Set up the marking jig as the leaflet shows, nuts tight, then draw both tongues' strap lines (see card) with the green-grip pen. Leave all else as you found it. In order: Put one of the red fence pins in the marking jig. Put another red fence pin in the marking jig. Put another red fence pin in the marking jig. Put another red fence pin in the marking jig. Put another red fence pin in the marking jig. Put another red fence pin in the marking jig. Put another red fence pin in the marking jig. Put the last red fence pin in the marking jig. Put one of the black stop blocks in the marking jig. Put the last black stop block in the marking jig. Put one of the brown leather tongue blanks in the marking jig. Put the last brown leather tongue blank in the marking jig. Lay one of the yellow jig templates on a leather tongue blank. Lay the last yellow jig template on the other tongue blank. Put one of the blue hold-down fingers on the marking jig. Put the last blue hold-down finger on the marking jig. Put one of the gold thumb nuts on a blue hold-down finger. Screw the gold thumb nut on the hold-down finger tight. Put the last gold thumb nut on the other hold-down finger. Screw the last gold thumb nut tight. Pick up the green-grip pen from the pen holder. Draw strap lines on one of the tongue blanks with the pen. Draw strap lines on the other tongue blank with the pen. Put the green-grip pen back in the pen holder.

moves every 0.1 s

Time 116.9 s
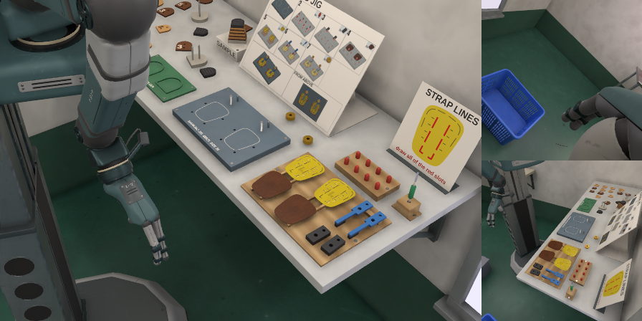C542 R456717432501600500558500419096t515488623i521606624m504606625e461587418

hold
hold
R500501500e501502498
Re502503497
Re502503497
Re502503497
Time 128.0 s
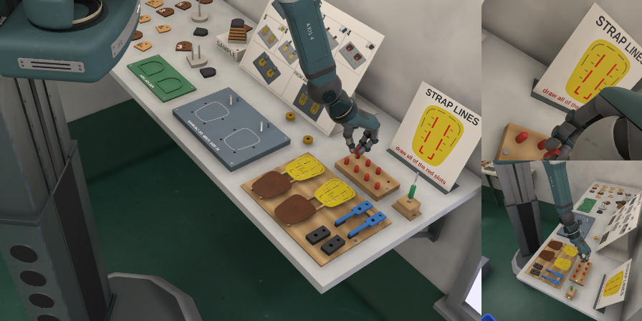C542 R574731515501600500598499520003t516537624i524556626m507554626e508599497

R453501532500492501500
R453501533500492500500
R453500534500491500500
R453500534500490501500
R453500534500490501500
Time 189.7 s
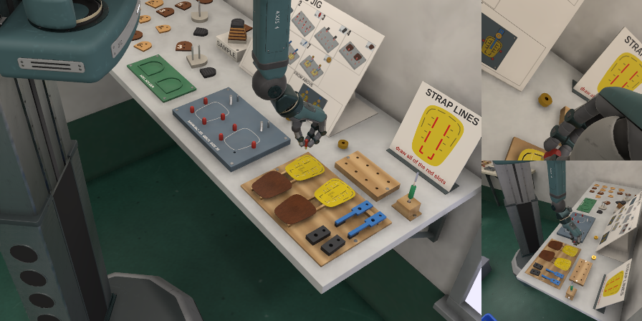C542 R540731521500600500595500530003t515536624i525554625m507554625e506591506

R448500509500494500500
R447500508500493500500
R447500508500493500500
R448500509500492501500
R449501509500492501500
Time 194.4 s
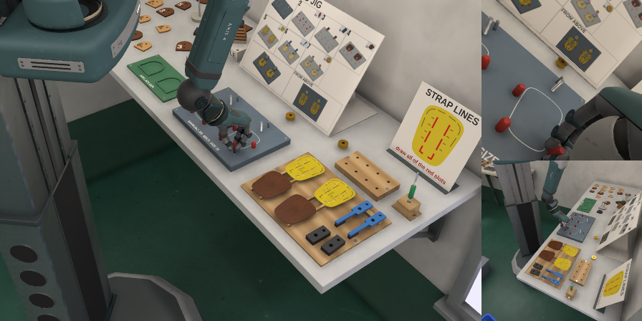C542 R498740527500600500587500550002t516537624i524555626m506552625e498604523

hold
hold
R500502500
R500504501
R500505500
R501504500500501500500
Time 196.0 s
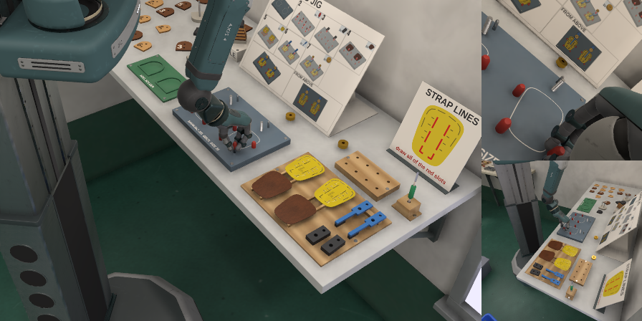C542 R498741528500600500587500549002t516537624i524555626m506552625e498604523

hold
hold
hold
R500502499
R500504498
R500504498
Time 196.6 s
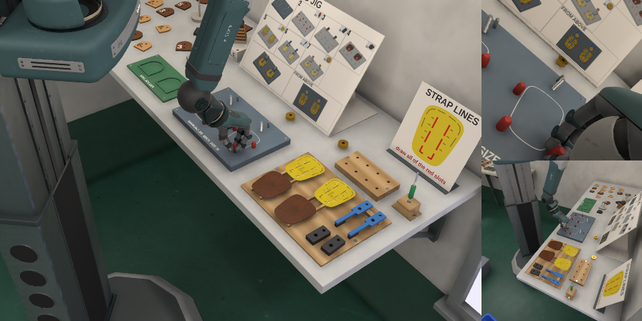C542 R498742527500600500587500549002t516537624i524555626m506552625e498605523

R500504499
hold
hold
hold
hold
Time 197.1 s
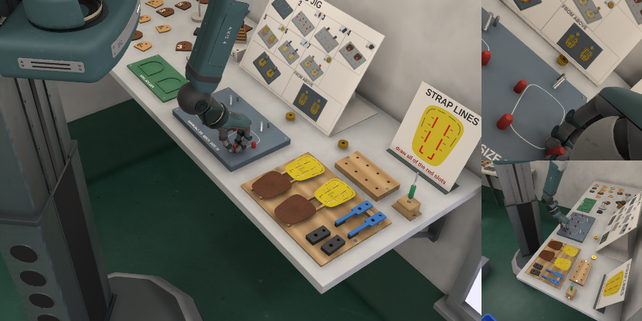C542 R498742527500600500587500549002t516537624i524555626m506552625e498606523

hold
R499500500500499500500
hold
R499500500
hold
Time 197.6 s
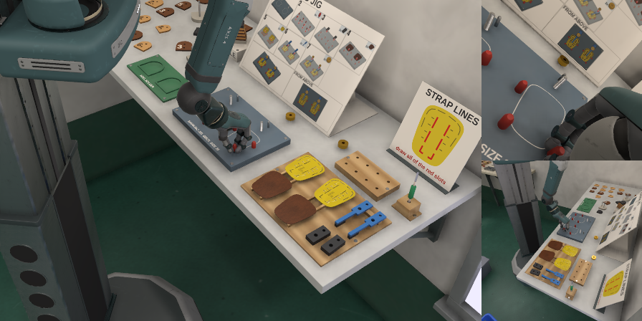C542 R498742527500600500587500550002t516537624i524555626m506552625e498606523

hold
R499502500
R499503500
hold
hold
hold
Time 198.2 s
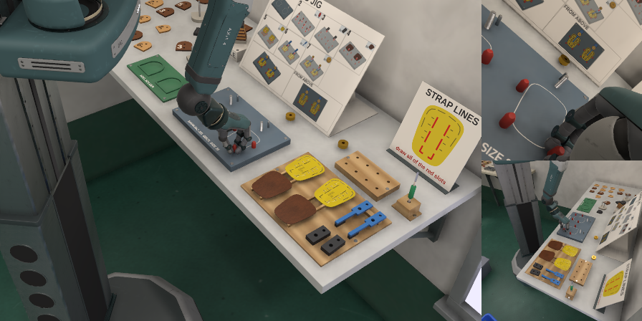C542 R498743527500600500587500550001t516537624i524556626m506552625e498606523

Rt500505499i499496499m500499500
Rt500499500i500499500m500499500
Rt500498500i500502500m500502500
Rt500496500i500504500m500505500
Rt500491500i500511500m500514500
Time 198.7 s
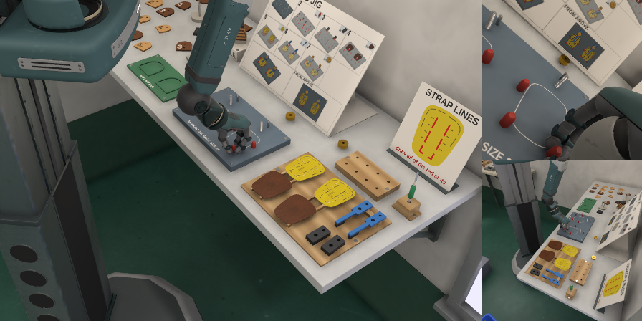C542 R498743527500600500587500550006t516535624i524558626m506553624e498606523

Rt499491500i500510499m500516500
Rt499495500i499509499m500510500
Ri499503499m500503500
R501496499i500499500m500499501
R501489499i500497500
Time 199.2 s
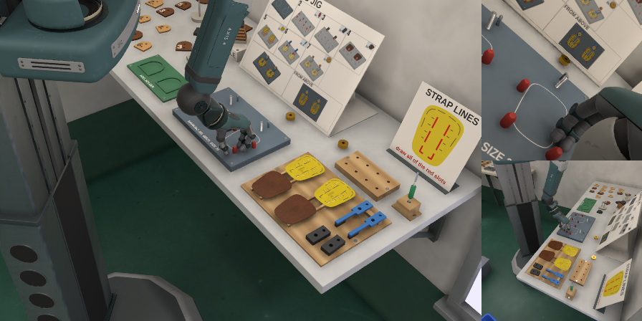C542 R498743527500600500587500550025t515527624i524568625m506567625e498606523

R500479500
R500471500500500500500m500499500
R500471500
R500477500
R500485500
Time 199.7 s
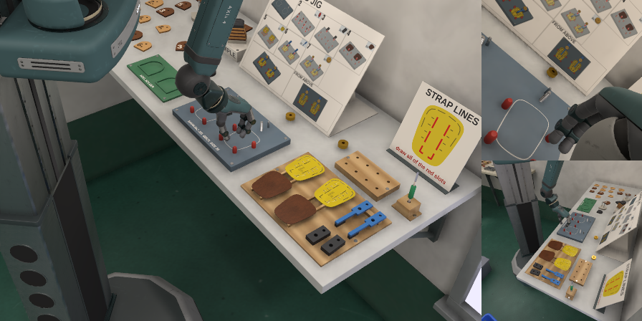C542 R498730527500600500587500550023t515527624i524566625m506566625e499593523

hold
R500499500
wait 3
B500500499
B502500494
B506500485
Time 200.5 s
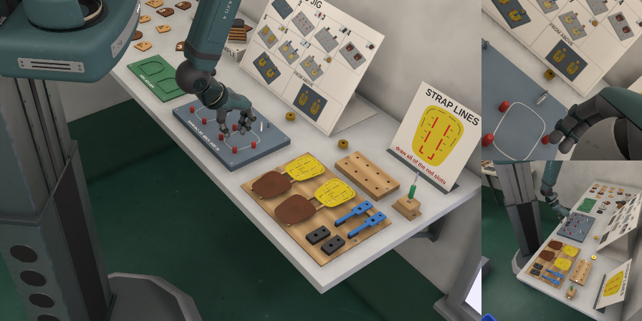C542 R498728527500600500587500550023t515527624i524566625m506566625e499591522

B510500474
B514500464
B518499453
B522499444
R501500499 B525499437
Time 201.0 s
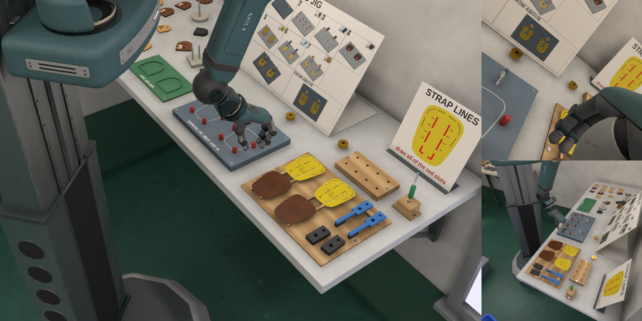C542 R512728512500600500593500537023t515527624i524566625m506566625e512591508

B528498431
B530498424
R500500499 B531498421
B532497418
B533497416
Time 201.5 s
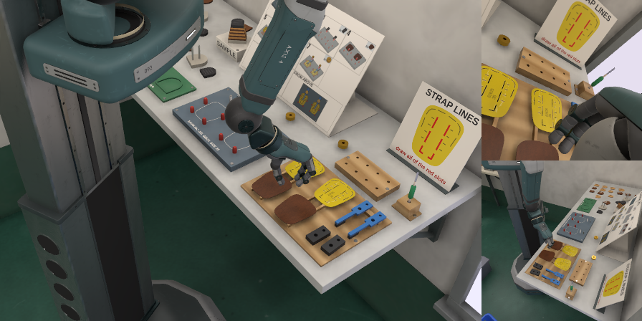C542 R532728480500600500599500510023t515527624i524566625m506566625e530591475

B533497418
B532497420
B531497423
B529497428
B527498435
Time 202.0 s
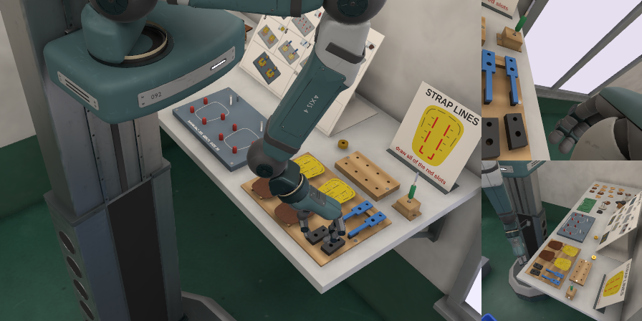C542 R542728440500600500598500481023t515527624i524566625m506566625e540591437

B524498442
B521498450
B517498458
B513499468
R500500501 B509499478
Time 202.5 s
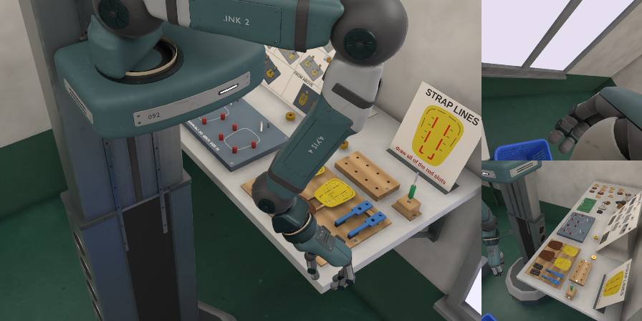C542 R543728415500600500593500463023t515527624i524566625m506566625e540591412

B505499488
hold
hold
hold
hold
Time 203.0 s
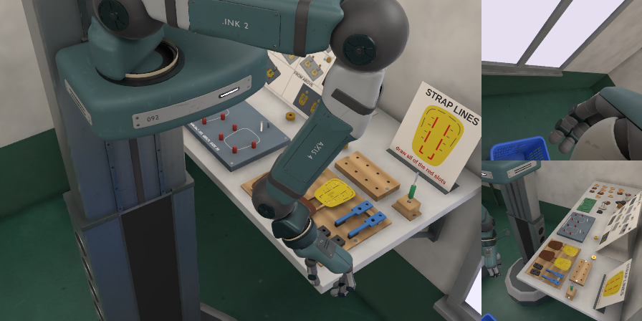C542 R543728412500600500592500462023t515527624i524566625m506566625e540591410

R500500500
hold
hold
Rt500499500i500502501 B500500500
Rt500491502i499512503m499492494
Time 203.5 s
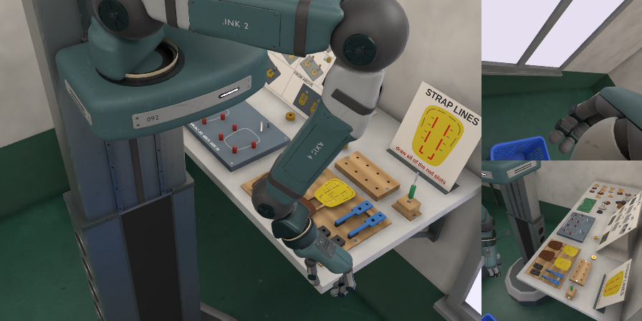C542 R543728412500600500592500462023t515527624i524566625m506566625e540591410

Rt500477502i497526502m499479476
Rt500468500i496531499m500478459
Rt500469497i493527496m501488463
Ri494516496m501499476
Rm500500489
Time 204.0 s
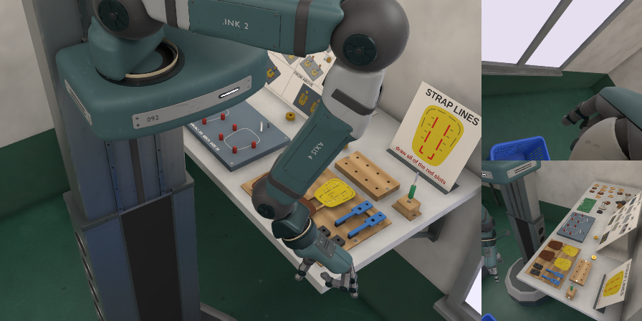C542 R543728412500600500592500462064t515493625i518602625m506543583e540591410

Rm500500494
hold
R500500503499498500500t500511501i500488501
R500501509498495500500i500487501
R501502517497490501500t500515501i500487501
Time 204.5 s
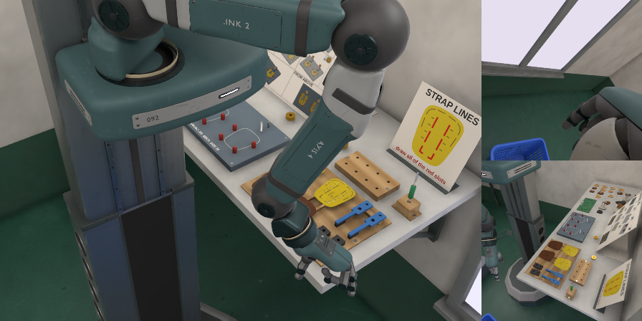C542 R543728414500600499594499465057t515496624i515594626m506544575e540592411

R502503525496486501500i500499500
R502503530495483500500t500508501i500493501m500500499
R501503532495482500500t500504500i500497500
R502503532495482500500t500503500
R502503532495482500500i500499499
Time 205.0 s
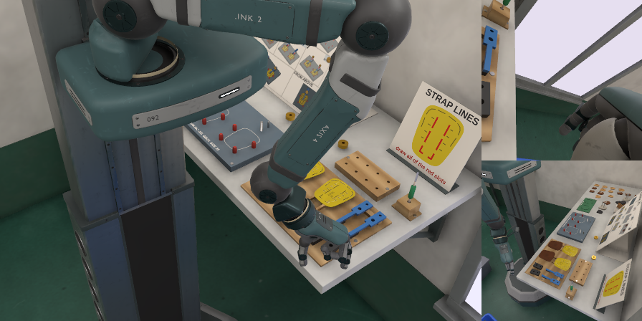C542 R543730427500600490600499491043t515507625i515587626m506544574e545595426

R502504532495482500500t500505500i500496500
R501504532495482499500t501515499i501485499m500500497
R501503532495482499500t500504500i500495500m501500500
R501503532495481499500t500495500i500504500m500500501
R501503533495481499500i499509500
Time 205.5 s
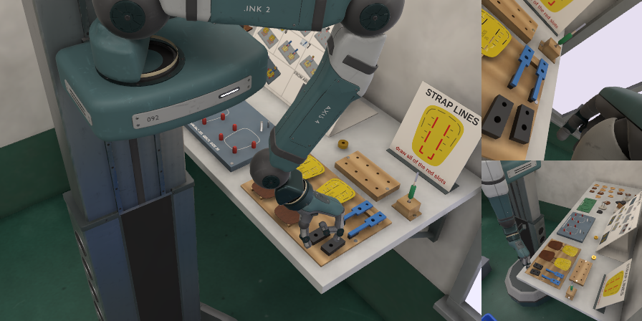C542 R545732444507598480596499528033t515514625i516580626m507544573e546598444

R501504533495482498500
R501505531495483498500
R501506528495484498500
R500510522496488499500
R499516512499494500500
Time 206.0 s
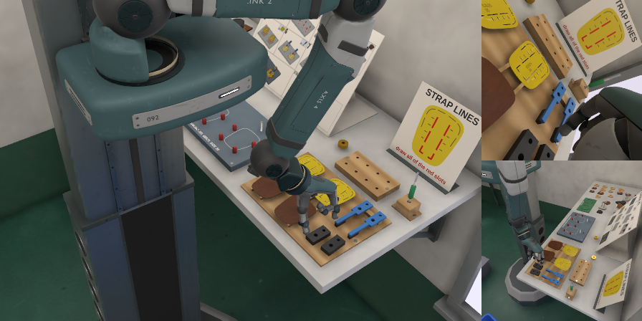C542 R545735459517595474583500555042t515507625i515586625m506544574e545601459

R500515505
hold
R500501500500500500500
hold
hold
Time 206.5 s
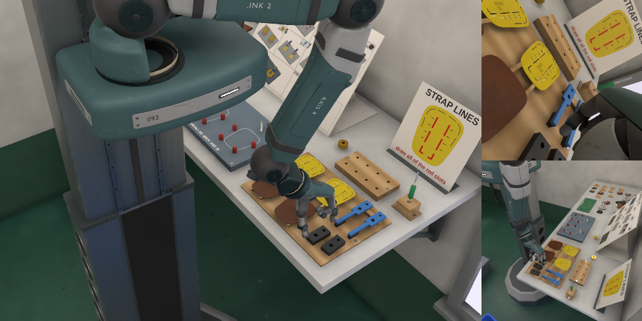C542 R546739460517595475583500556042t515507625i515586625m506544574e544604460

hold
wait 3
R500507501500499499500
R500514502499498499500
R500517501499498499500
R500514500
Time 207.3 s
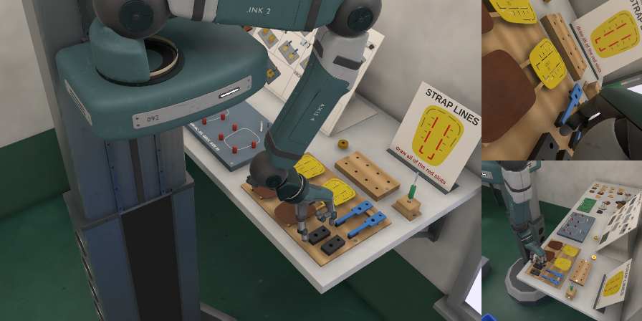C542 R546744460519595474581500558042t515507625i515586625m506544574e543609460

R499508500
R499503500
hold
Rt500505500i500494500
Rt500511500i500488500
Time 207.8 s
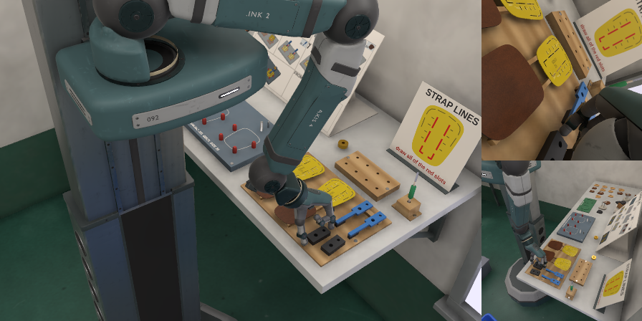C542 R546746460519595474581500558041t515508625i515585625m506544574e543612460

Ri500488500
Rt500510500i500490500
Rt500501499i501497499
Rt500507499i501491499m500500497
Rt501513498i502485497
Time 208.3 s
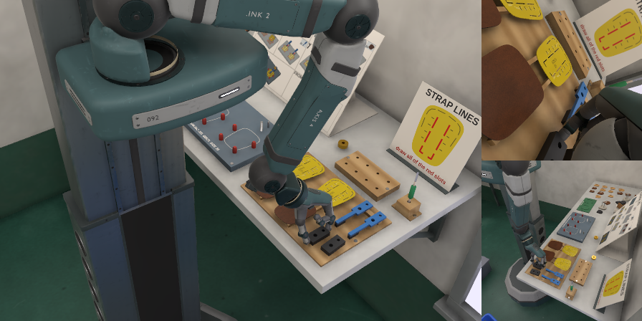C542 R546746460519595474581500558032t515513625i515577625m506544574e543612460

Rt501515498m500500497
Rt501518497i501484497m500500497
Rm500500497
Rm500500497
Rt501516498i502484497m500500497
hold
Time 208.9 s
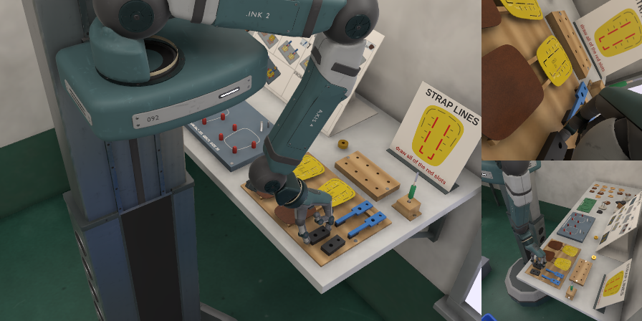C542 R546746460519595474581500558031t515514624i515576625m506544568e543612460

R500499500m500500497
R500493500
R501485500t501517497m500500497
R505478501
R512475502
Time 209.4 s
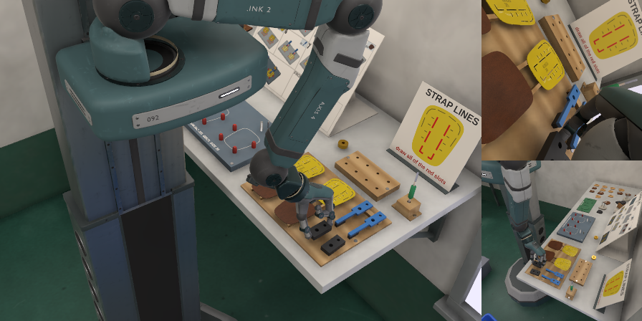C542 R546740460519595474581500558031t515514624i515576625m506544564e544606461

R527480506t501517498m500501499
R541489508
R545494509
R542494509
R532495507
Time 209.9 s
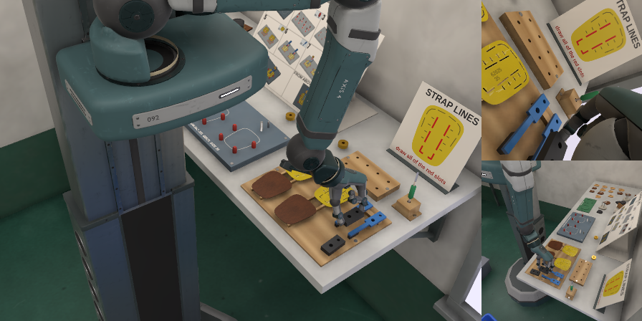C542 R566734464519595474581500558031t515514624i515576625m506545563e544595461

R521497505
R510498502
hold
R500500500
hold
hold
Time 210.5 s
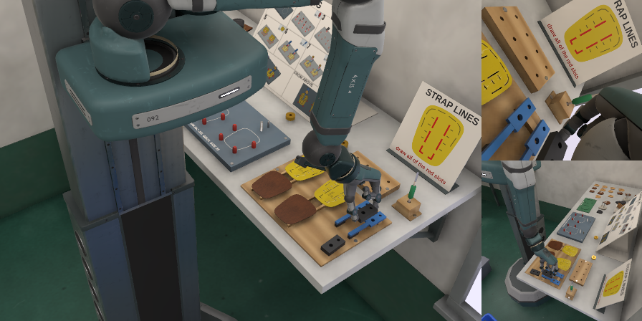C542 R571733466519595474581500558031t515514624i515576625m506545563e544594461

B495500500
B486500500
B476500500
B467500499
B458500499
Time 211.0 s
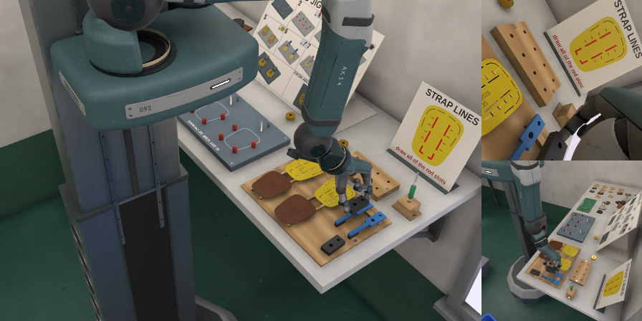C542 R566733474519595474581500558031t515514624i515576625m506545563e539594469

B450500498
B443500499
B438500499
B434500499
B431500499
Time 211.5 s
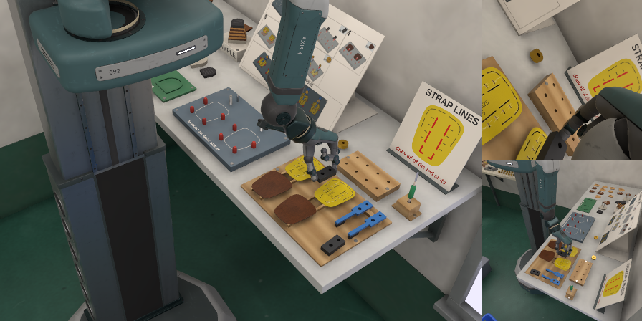C542 R550733500519595474581500558031t515514624i515576625m506545563e523594495

B430500500
B431500500
B433500500
B436500500
B440500500
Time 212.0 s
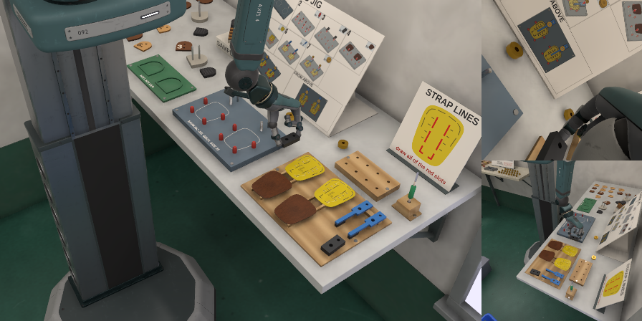C542 R531733531519595474582500558031t515514624i515576625m506545563e504594525

B446500500
B453500500
B462500500
B471500499
B481500500
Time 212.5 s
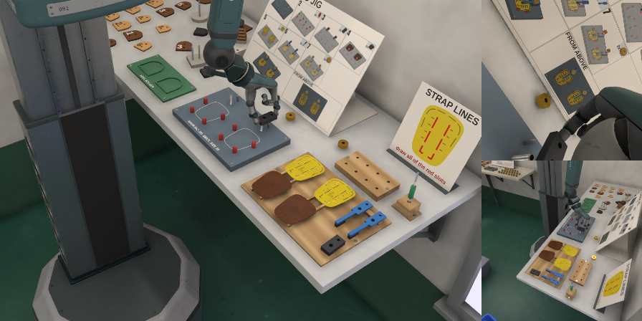C542 R519733551519595474582500558031t515514624i515576625m506545563e492594545

B490500500
hold
hold
hold
hold
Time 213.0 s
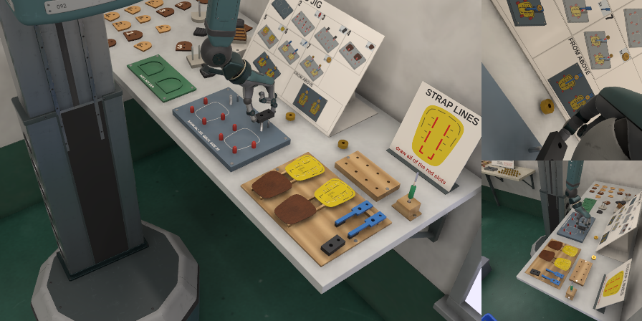C542 R518733552519595474582500558031t515514624i515576625m506545563e491594547

R500503500 B500500500
R501507498499499499500
R500509498
R500507499
R500503500
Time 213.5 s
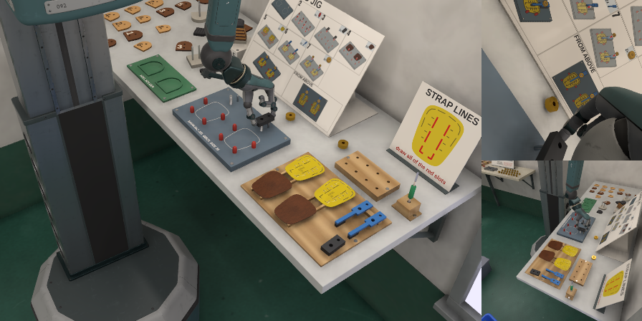C542 R518736552520594473581500558031t515514624i515576625m506545563e491597547

hold
hold
R500504500
R500508500
R500510500
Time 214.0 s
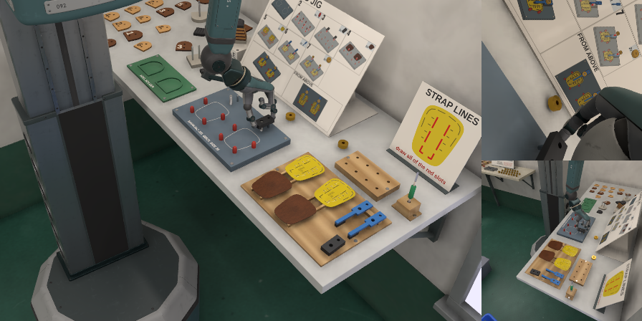C542 R518738552520594473581500558031t515514624i515576625m506545563e491599547

R500510500
R499510500
R500508500
R500505500
hold
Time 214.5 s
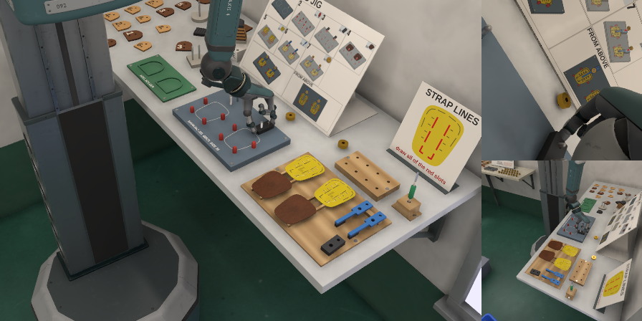C542 R518743552520594473581500558031t515514624i515576625m506545563e491604547

R500500500
hold
Rt501513498i501488498
Rt500504500i500496500
Rt500499500i500501500
Rt500497500i500503500
Rt500495500i500505500
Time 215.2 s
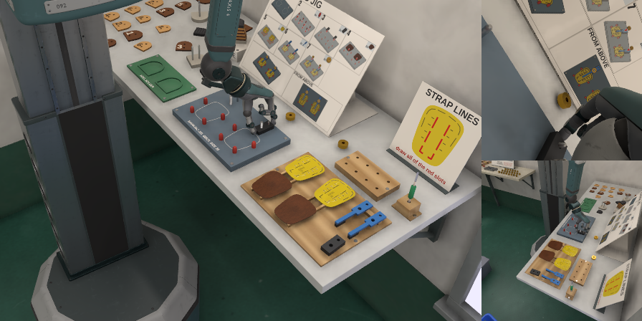C542 R518743552520594473581500558034t515512624i515578625m506545563e491604547

Rt500493500i500509500m500499505
Rt500496500i500507500m500499506
Rm500500506
R500499500m500500506
R500494500t500501500m500500505
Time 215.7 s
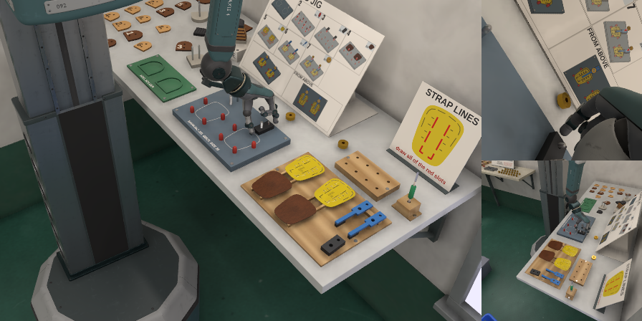C542 R518743552520594473581500558043t515507624i515586625m506544570e491604547

R499488500m500500504
R499481500
R500478500
R500480500
R500486499
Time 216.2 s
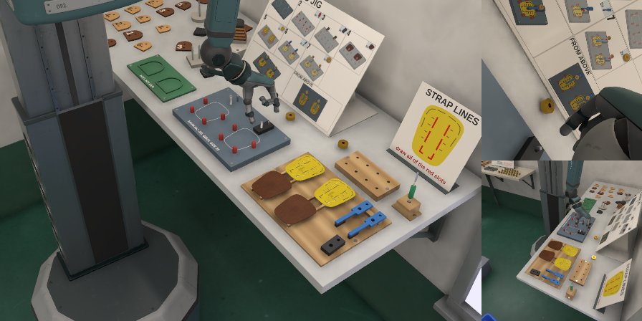C542 R518733552520594473581499558042t515508624i515586625m506544574e491595547

R500493499
hold
hold
hold
B505500500
B513500500
